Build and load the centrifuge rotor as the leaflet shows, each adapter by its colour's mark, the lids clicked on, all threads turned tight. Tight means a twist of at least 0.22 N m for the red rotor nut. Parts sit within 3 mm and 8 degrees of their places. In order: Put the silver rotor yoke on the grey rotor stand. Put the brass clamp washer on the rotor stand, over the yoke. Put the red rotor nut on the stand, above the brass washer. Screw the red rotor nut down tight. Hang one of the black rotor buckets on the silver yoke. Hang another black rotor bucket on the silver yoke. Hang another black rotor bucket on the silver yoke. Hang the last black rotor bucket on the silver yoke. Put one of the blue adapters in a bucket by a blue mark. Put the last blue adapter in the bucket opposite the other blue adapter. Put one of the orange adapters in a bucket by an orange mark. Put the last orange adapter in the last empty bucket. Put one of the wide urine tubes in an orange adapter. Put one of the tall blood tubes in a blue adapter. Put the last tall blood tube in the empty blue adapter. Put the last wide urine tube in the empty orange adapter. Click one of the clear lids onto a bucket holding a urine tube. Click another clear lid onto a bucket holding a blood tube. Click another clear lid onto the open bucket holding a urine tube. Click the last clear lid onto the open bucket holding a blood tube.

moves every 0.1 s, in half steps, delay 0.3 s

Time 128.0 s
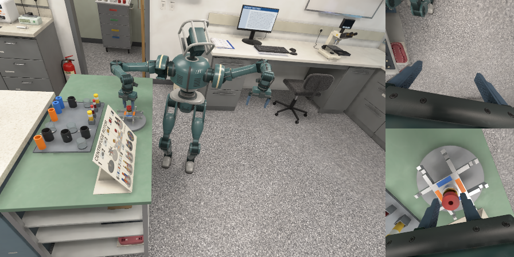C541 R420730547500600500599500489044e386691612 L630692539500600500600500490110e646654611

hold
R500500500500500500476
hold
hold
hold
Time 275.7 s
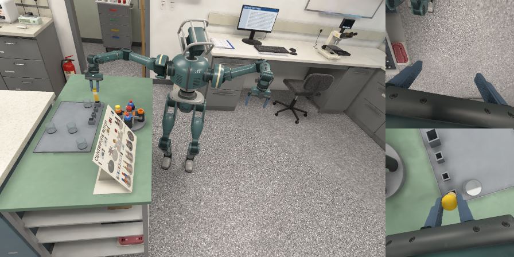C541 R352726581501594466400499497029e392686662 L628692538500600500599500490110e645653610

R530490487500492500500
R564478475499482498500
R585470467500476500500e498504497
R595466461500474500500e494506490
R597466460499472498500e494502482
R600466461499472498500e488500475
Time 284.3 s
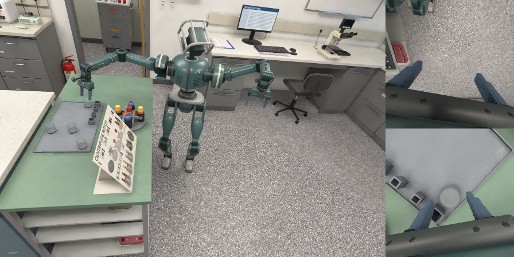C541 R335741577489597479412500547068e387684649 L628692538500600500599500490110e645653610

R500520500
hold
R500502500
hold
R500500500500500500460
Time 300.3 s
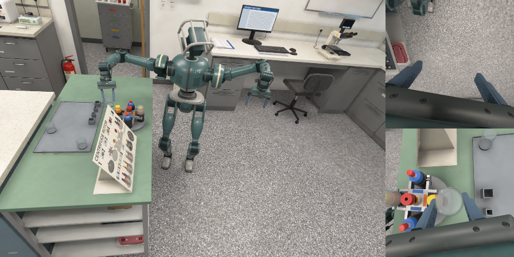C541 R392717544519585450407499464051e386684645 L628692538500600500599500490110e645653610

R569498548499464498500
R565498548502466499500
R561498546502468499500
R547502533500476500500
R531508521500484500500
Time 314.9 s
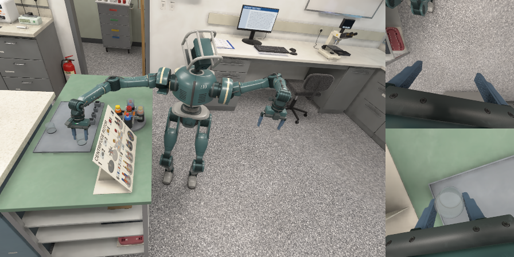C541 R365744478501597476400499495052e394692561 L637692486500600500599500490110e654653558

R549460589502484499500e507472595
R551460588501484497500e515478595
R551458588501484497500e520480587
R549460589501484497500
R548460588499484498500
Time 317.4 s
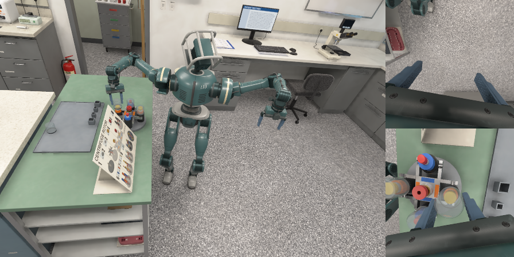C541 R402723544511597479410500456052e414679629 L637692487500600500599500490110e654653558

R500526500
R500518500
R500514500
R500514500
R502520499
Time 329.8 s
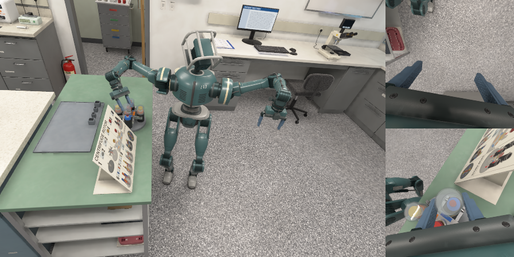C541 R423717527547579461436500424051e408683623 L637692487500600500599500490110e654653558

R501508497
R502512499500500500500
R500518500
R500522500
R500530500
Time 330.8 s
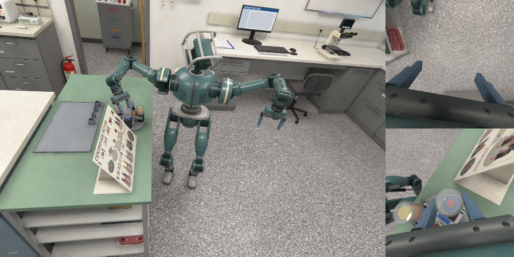C541 R423726526547579460436500423051e408683623 L637692487500600500599500490110e654653558

R500514500
R502514499501500502500
R503520498
R503526498503500501500
R505530497e494506490
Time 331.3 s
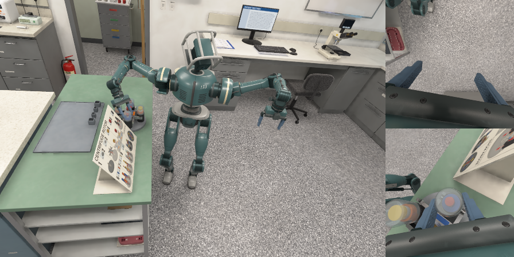C541 R423731526547579460436499423051e408683623 L637692487500600499599500490110e654653558

R505534497504500502500e494506490
R505536497
hold
hold
hold
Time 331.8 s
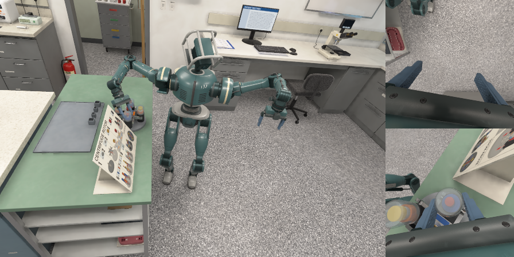C541 R423731526546579460436499424051e408683622 L637692487500600499599500490110e654653558

hold
R502518499
R500506500503498501500
R498496501502498499500
R498488501
R498486501
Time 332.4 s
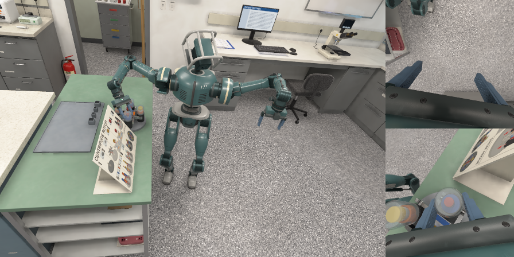C541 R424732526546579459435499424051e408683623 L637692487500600499599500490110e654654558

hold
hold
hold
R502502499
R502504499
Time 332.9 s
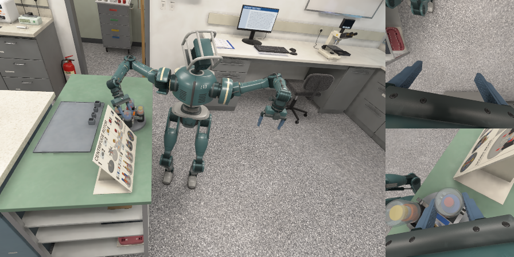C541 R423730526547579461436500423051e408683623 L637692487500600500599500490110e654653558

R502506499
R500508500
hold
hold
R500500500
hold
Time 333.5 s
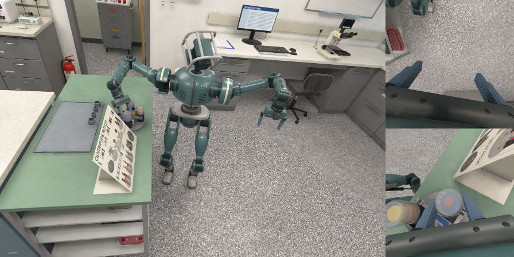C541 R423732526547579461436500423051e408683622 L637692487500600500599500490110e654653558

R500500500500500500513
hold
hold
hold
R500496500
R500474500
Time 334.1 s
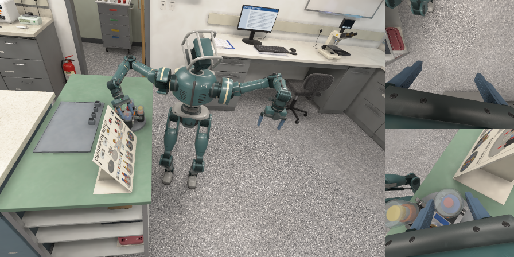C541 R423732526547579460436500423064e408683622 L637692487500600500599500490110e654653558

R499448505
R486438529501500502500e516506521
R474440554505500504500
R464448574507500508500
R458460584508500507500
R456466588508500507500
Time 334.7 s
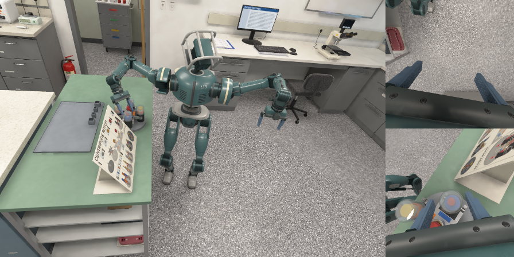C541 R422723529546580461436499423064e410683625 L637692486500600500599500490110e654653558

R458468584507500508500
R467482567507500508500
R478496545e517506513
R488502523504498502500e505508504
Re500502500
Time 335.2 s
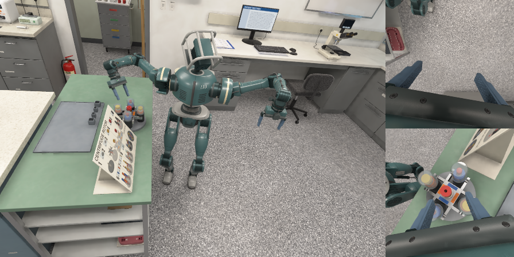C541 R411711551540585465435499424064e421682636 L637692487500600500599500490110e654653558

hold
hold
hold
hold
hold
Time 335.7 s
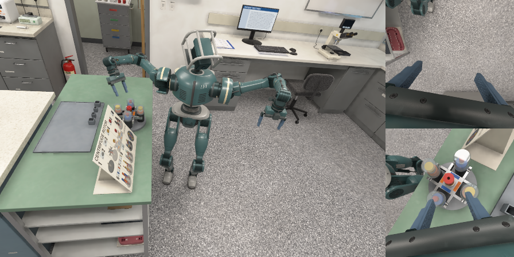C541 R408710557538587468436500423064e423682638 L637692487500600500599500490110e654653558

hold
hold
hold
hold
hold
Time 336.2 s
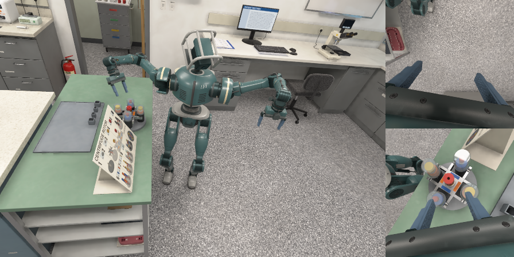C541 R408710557538587468436500423064e423682638 L637692487500600500599500490110e654653558

hold
hold
hold
hold
hold
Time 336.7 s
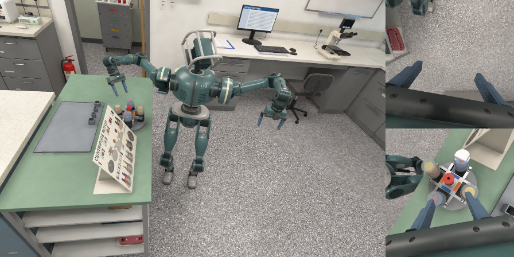C541 R408710557538587468436500423064e423682638 L637692487500600500599500490110e654653558

done
